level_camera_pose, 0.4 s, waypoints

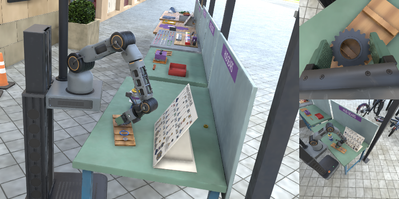R -61 711 1458, -65 65 40, 52 0 86, 75. Base. Camera 1617, 4 37 93, 99 -11 0
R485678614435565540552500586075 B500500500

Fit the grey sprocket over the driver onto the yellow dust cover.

R491652642433564537548500588069
